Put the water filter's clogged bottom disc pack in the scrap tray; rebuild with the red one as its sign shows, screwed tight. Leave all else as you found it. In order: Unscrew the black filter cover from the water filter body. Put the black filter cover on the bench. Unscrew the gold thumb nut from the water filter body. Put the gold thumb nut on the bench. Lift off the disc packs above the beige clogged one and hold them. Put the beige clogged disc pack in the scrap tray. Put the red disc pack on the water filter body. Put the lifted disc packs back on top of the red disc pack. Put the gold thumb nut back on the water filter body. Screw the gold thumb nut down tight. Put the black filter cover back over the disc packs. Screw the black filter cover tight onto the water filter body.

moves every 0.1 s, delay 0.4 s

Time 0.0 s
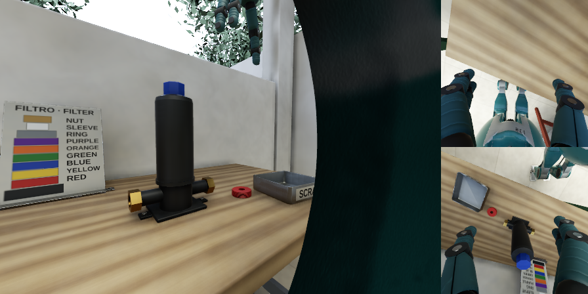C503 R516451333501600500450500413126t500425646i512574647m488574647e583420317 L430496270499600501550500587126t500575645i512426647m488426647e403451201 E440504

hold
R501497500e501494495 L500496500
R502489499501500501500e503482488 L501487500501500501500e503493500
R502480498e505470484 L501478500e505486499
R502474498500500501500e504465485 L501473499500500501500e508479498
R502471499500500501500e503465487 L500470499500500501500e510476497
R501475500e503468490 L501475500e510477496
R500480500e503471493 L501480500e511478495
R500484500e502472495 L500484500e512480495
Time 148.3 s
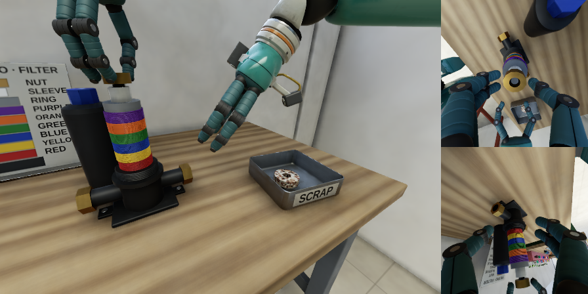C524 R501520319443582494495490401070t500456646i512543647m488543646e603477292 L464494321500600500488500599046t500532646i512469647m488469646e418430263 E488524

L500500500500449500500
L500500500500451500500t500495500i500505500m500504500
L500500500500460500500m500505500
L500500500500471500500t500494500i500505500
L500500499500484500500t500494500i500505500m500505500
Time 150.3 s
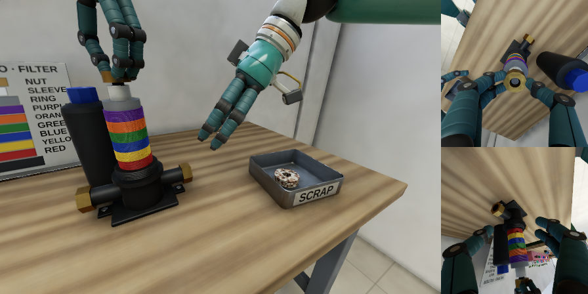C524 R501519319443582494495490401070t500456646i512543647m488543646e603476292 L464494321501600500424501566028t500525645i512479646m488480646e419427262 E488524

L501500500500552499500t500473489m500519493
L501500500500551499500t500473488i500523491m500519492
L501500500500551500500t500471487i500524490m500521491
L501500500500552500500t500469485i500526489m500523490
L501500500500552499500e498505501
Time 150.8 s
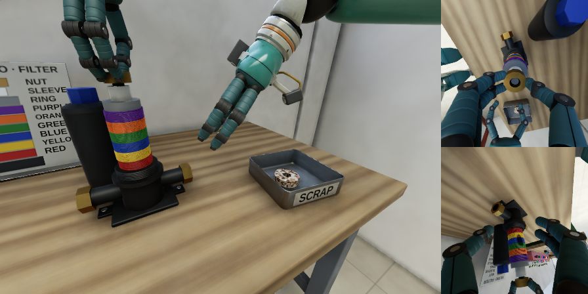C524 R501519319443582494495490401070t500456646i512543647m488543646e603477292 L464494321500600500513500599028t500525645i512479646m488480646e417432263 E488524

L501500500500552499500
L501500500500552499500t500469486i500527489
L501500500500552499500
L501500500500551499500
L501500500500552499500
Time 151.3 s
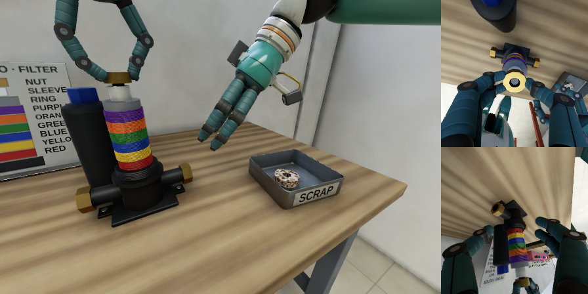C524 R501519319443582494495490401070t500456646i512543647m488543646e603476292 L464494321500600500589500545027t500524645i512479646m488480646e416436264 E488524

L501500500500552500500
L501499500499552500500e500503501
L501500500499551499500
L501500500499551499500
L501499500500552499500
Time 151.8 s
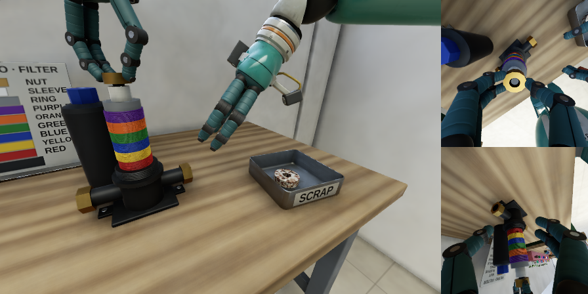C524 R501519319443582494495490401070t500456646i512543647m488543646e603477292 L464494321500600501587501450027t500524645i512479646m488480646e414440265 E488524

L501499500500552499500
L501500500499552500500
L501500500499550500500e502502501
L501499500499542500500
L501499499500531500500
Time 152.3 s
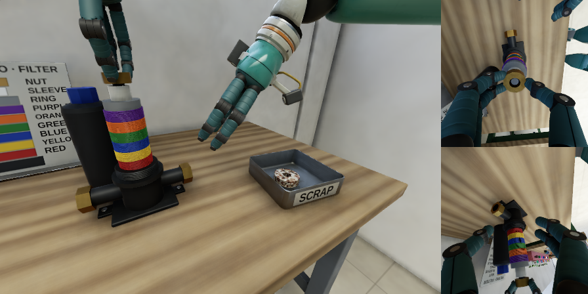C524 R501519319443582494495490401070t500456646i512543647m488543646e603476292 L464494321500600501507501400027t500525645i512479646m488480646e414443266 E488524

L501500499500517500500
hold
L500499500499501500500
hold
hold
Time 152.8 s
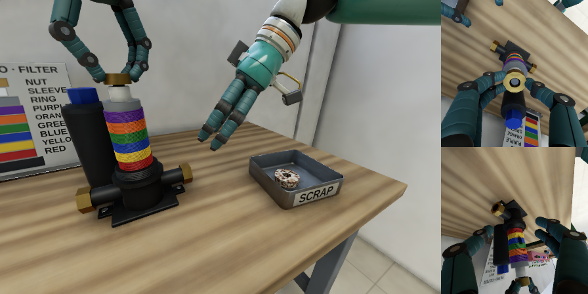C524 R501520319443582494495490401070t500456646i512543647m488543646e603477292 L464495321500600501437501423027t500525645i512479646m488481646e414445266 E488524

hold
hold
L501499499
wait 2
L501498499500499500500t500484495i500514495m500512496
Lt500499500i500501500m500501500
L501499500500499501500t500501500i500499500m500499500
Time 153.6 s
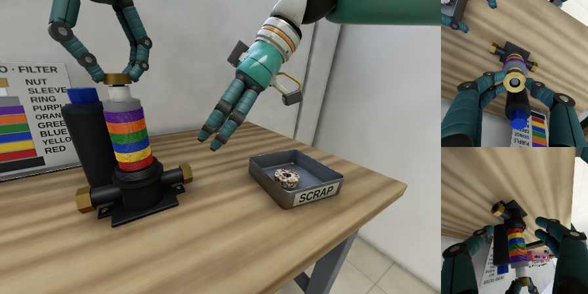C524 R501520319443582494495490401070t500456646i512543647m488543646e603477292 L464495321501600500435501424027t500525645i512479646m488481646e414445266 E488524

L501499499500496501500t500502500i500497500m500498500
L501499499499487500500t500503500i500496500m500497500
L500500500499476500500t500506500i500491500m500491500
L500500500500463501500t500507500i500493500m500490500
L500500500500453501500t500503500m500493500
L499500500501449500500t500499500m500497500
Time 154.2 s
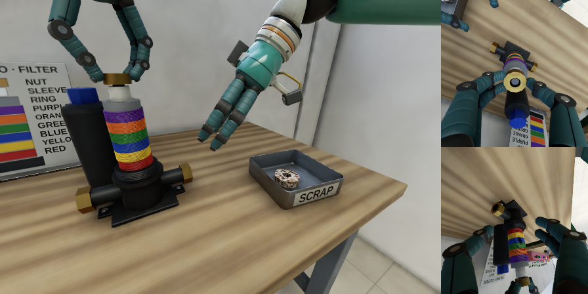C524 R501519319443582494495490401070t500456646i512543647m488543646e603477292 L464494321500600501440500420033t500528646i512477646m488478647e414444266 E488524

L500500500501449500500t500498500
L500500500500449500500t500499500e501492498
L500500500500448500500
L500499500500448501500
L500500500500449501500
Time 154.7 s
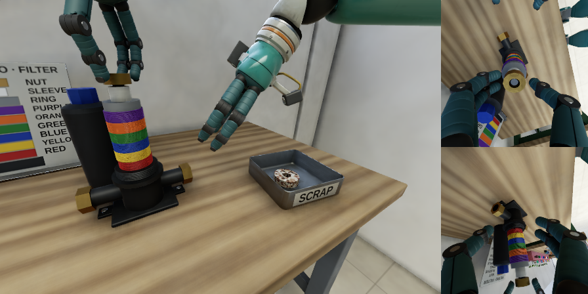C524 R501520319443582494495490401070t500456646i512543647m488543646e603477292 L464494321500600501515501401046t500533646i512469647m488469647e414443266 E488524

L500500500500449500500
L500500500500448500500
L500500500500448500500e502490498
L500500500500449501500
L500499500500449501500
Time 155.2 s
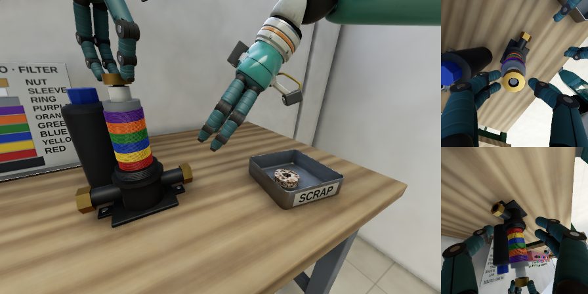C524 R501520319443582494495490401070t500456646i512543647m488543646e603477292 L464494321500600500590500457046t500532646i512469647m488469647e415439265 E488524

L500499500500449500500
L500500500500449500500
L500500500500448501500
L500500500500449501500
L500500500500449501500e503490496
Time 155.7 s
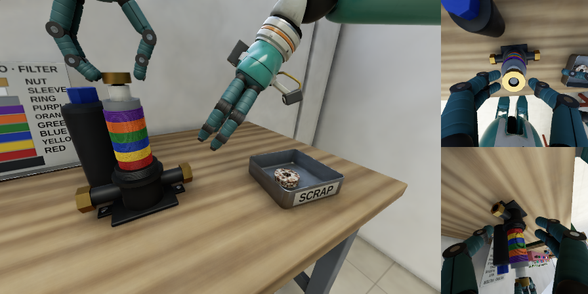C524 R501519319443582494495490401070t500456646i512543647m488543646e603476292 L464494321500600500586500551046t500532646i512469647m488469647e416435264 E488524

L500500500500449500500
L500500500500449500500
L500500500500449501500
L500499500500449501500
L500500500500448500500
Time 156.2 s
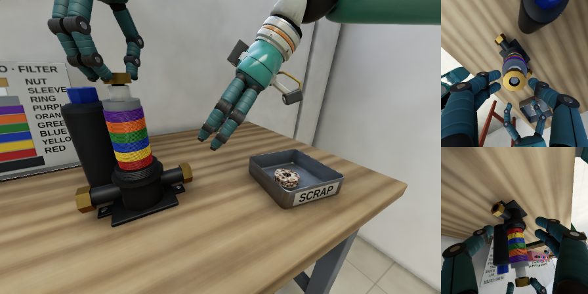C524 R501519319443582494495490401070t500456646i512543647m488543646e603476292 L464494321500600500506500600046t500532646i512469647m488469647e418431263 E488524

L500501499500448501500e506489496
L500500499500449501500
L500499500501451500500t500496500i500504500m500504500
L500501500500460500500t500495500i500505500m500505500
L500500500500471500500t500495500i500505500m500505500
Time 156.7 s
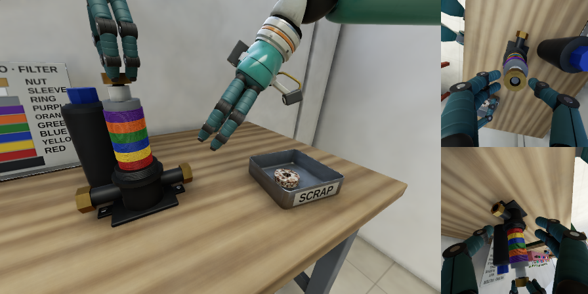C524 R501519319443582494495490401070t500456646i512543647m488543646e603476292 L464494321500600499420501560046t500532646i512469647m488469647e420426262 E488524

L500499501500484500500t500495500i500505500m500505500
L500499500500494500500t500499500i500505500m500505500
L500500499500498500500i500505500m500505500
L501500499500498500500i500505500m500505500
L500500500i500505500m500505500
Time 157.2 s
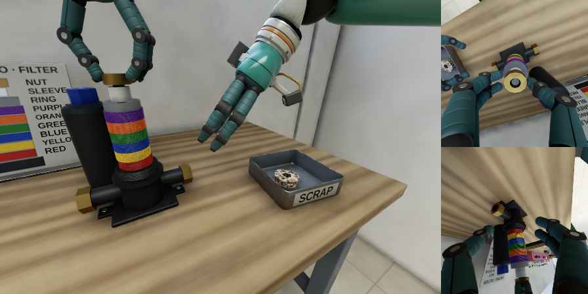C524 R501520319443582494495490401070t500456646i512543647m488543646e603477292 L464494321500600500400500491037t500528646i512474647m488473647e422423261 E488524

L500500500500501500500i500499500m500505500
L500500500500511500500t500487496i500508497m500508497
L499500500500524500500t500474490i500517493m500516493
L499500500500537500500t500466484i500525489m500523489
L500500500500547500500t500468485m500523490
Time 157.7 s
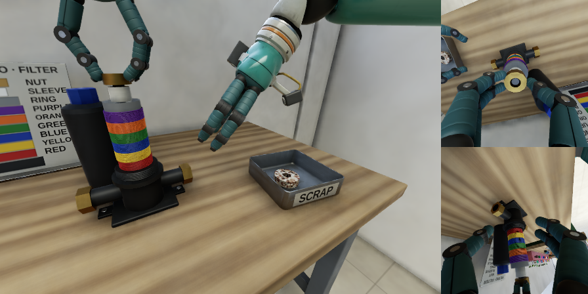C524 R501520319443582494495490401070t500456646i512543647m488543646e603477292 L464494321500600500401500487032t500528646i512479647m488479647e422423261 E488524

L500499500500551500500i500526489m500524490e496507502
L501499500500552500500
L501499500500552500500
L501499500500552499500
L501499500500552499500
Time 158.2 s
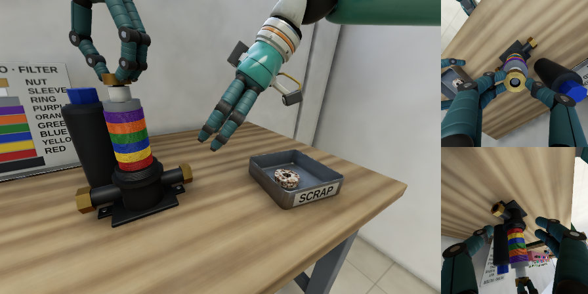C524 R501520319443582494495490401070t500456646i512543647m488543646e603477292 L464494321500600500412500548028t500525645i512480646m488481646e420427262 E488524

L501499500500552500500
L501499500500551500500e498505502
L501499500500551499500
L501499500500552499500
L501499500500553499500
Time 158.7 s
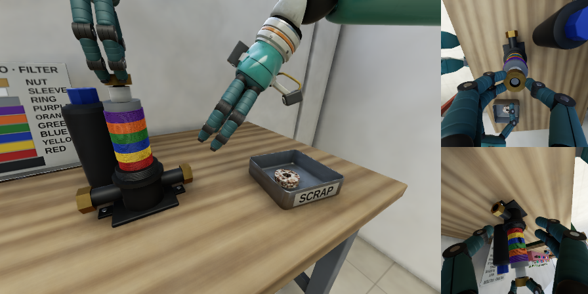C524 R501520319443582494495490401070t500456646i512543647m488543646e603477292 L464495321500600500492500600027t500525645i512480646m488481646e417432263 E488524

L502499500500552500500
L502499500500552500500
L502499500500552499500e499504501
L502499500500552499500
L502499500500552499500
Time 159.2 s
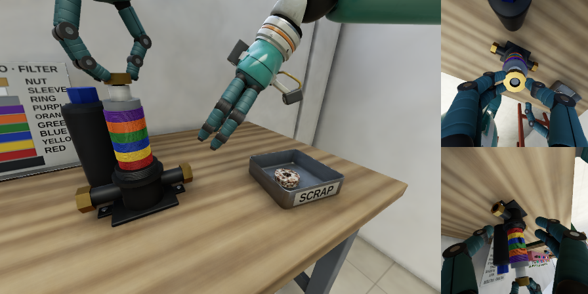C524 R501519319443582494495490401070t500456646i512543647m488543646e603476292 L464494321500600500578500562027t500525645i512479646m488481646e416436264 E488524

L502499500499552499500
L502499500499552499500
L502499499500552499500
L502499499500552499500e499503500
L502499499499552499500
